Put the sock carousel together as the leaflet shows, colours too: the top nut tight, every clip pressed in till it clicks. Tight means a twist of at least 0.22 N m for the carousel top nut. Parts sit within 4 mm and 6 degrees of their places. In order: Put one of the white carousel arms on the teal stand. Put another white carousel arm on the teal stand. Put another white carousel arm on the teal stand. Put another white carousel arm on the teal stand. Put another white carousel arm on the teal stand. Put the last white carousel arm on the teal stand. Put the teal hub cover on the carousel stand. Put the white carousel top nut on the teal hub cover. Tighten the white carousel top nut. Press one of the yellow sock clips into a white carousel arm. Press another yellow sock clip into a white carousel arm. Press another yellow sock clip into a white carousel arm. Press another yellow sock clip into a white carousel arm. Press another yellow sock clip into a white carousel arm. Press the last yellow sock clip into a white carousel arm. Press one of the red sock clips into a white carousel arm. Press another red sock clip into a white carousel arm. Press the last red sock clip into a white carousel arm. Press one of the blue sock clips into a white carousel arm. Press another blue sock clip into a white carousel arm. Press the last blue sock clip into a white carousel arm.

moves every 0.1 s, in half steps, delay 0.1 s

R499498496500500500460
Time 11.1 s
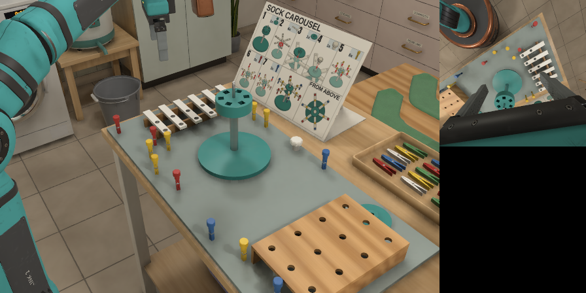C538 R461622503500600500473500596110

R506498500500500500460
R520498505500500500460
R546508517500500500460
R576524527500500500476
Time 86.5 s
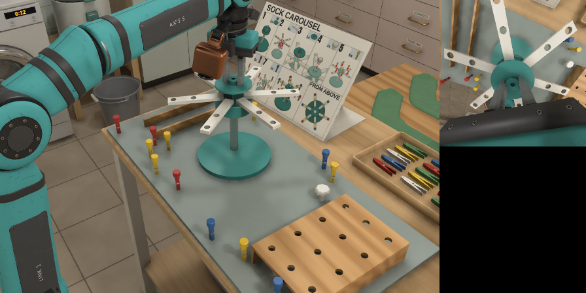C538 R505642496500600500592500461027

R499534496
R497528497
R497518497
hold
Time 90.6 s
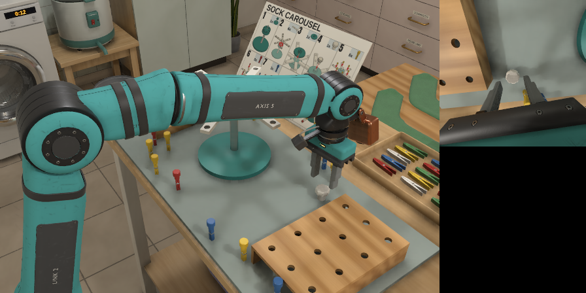C538 R558686454500600500437500577046

hold
R499514498
R499532498
R499546496
R497548497
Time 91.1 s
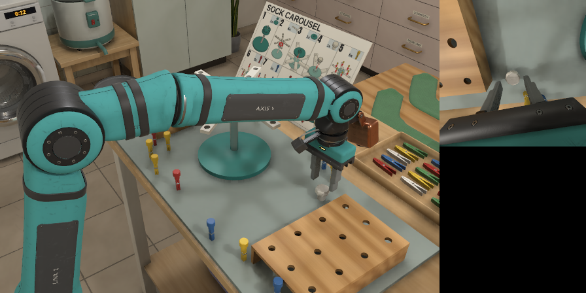C538 R558688453500600500437500577046

R498534499
hold
hold
hold
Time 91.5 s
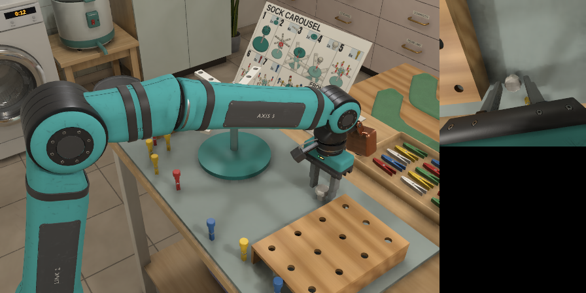C538 R558694453500600500437500577046

R499498498499500498460
R499498498499500498460
R498498499500500500467
R498498499
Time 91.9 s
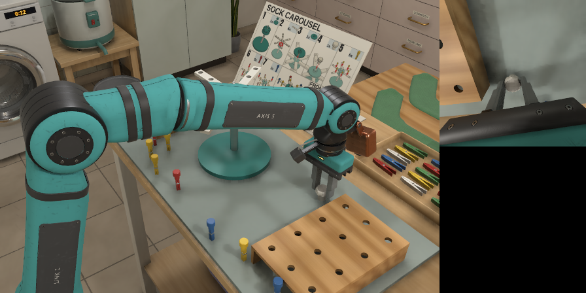C538 R558694453500600500437500577032

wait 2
R498482499502498499500
R498462501501492498500
R495432505503472497500
R491408513505448495500
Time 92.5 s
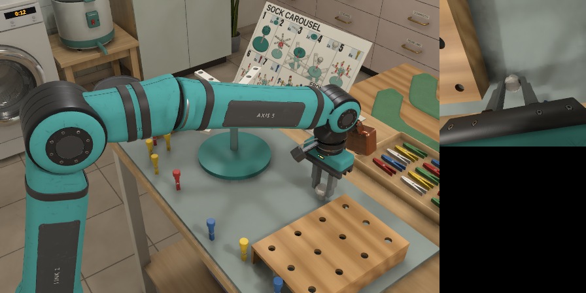C538 R558692453500600500436500577032

R485392523507424494500
R479386530507410496500
R471388539505402497500
R466394544506398498500
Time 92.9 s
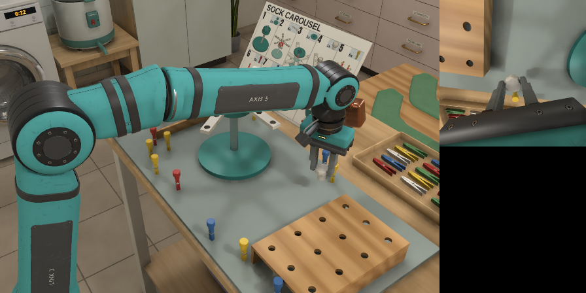C538 R556677456502600503414500550032

R457400549504396501500
R452404554502394501500
R445412558501394502500
R439416560500396500500
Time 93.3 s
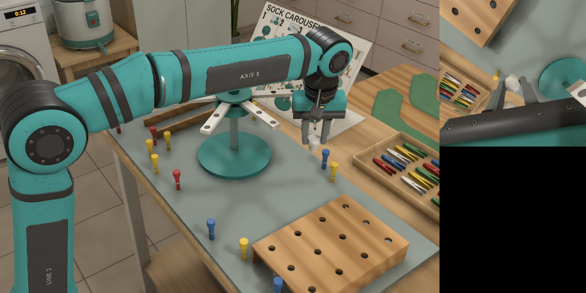C538 R550662464500600506400500496032

R434422561498396501500
R429426560498396501500
R424432558498394499500
R422436556498394499500
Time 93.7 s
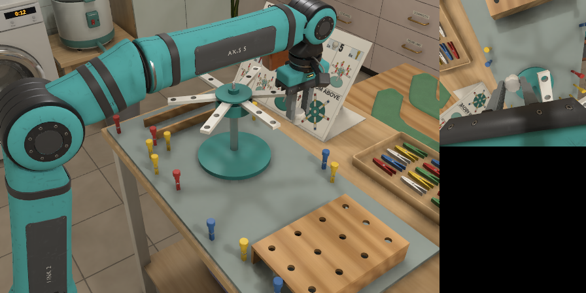C538 R540649474497600505418500442032

R419438553498394499500
R416442551498394499500
R415446552499394498500
R414448550499394498500
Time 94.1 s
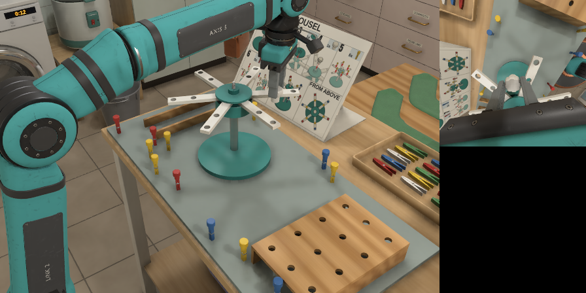C538 R528640483497600501464500407032

R412454551501394496500
R414460548501396496500
R419472545501406496500
R431486537501420498500
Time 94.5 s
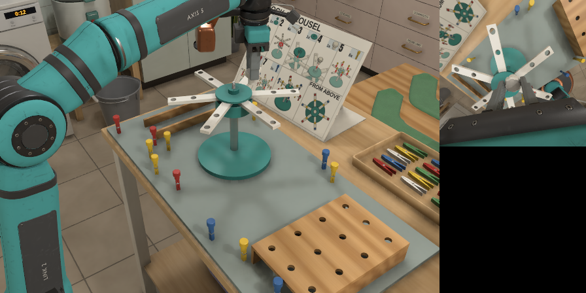C538 R513632492499600500528500404032

R450504524502444499500
R470518512500468500500
R486520504500486500500
hold
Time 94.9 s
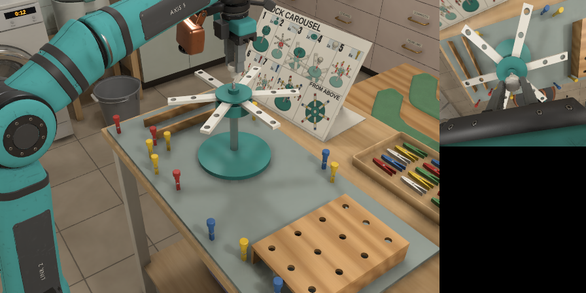C538 R505633496500600500555500416032

hold
hold
hold
R498500499
R498504499
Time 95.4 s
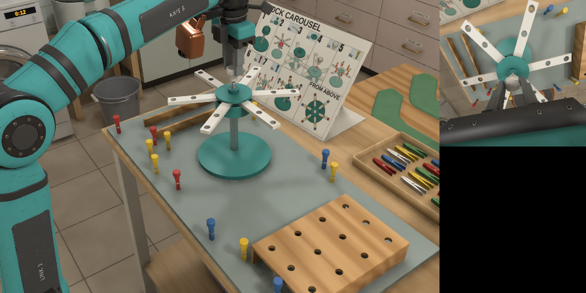C538 R505634496500600500556500417032

R499510498
R499514498
R499516496
R497516497
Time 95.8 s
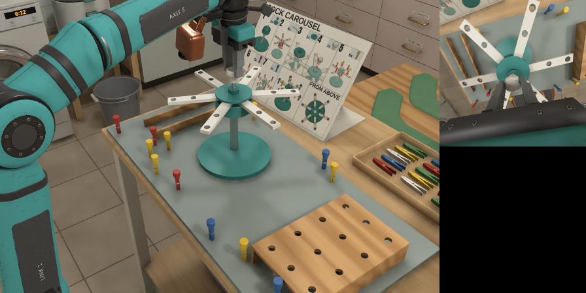C538 R505636496500600500556500417032

R497516497
R499514498
hold
R498504499500506500500
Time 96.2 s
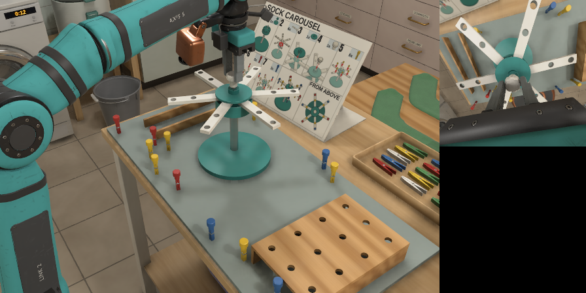C538 R505639496500600500556500417032

R498504499500544500500
R498504499500588500500
R499504498500624500500
R499504498500642500500
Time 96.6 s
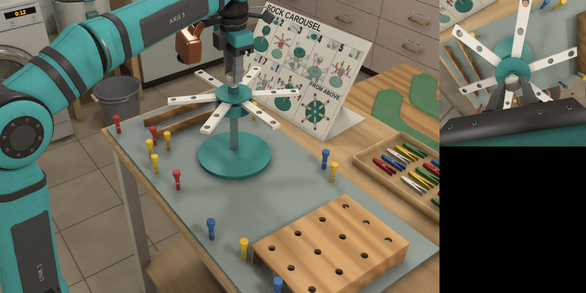C538 R505639496500600500532500405032

R499504498500648500500
R499504498500650500500
R499504498502650499500
R499504498502650499500
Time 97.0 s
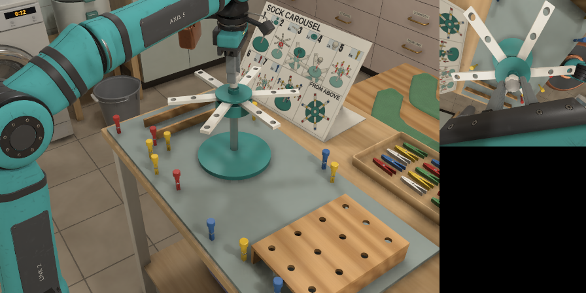C538 R505639496500600500455500411032

R499504498500650500500
R499504498500650500500
R499504498500650500500
R499504498500650500500
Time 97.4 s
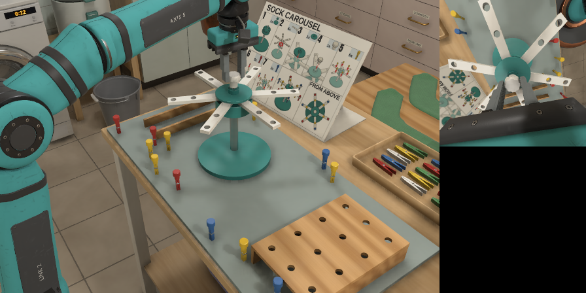C538 R505639496500600500408500462032

R499504496499650498500
R499504496499650498500
R499504496500650500500
R499504496500650500500
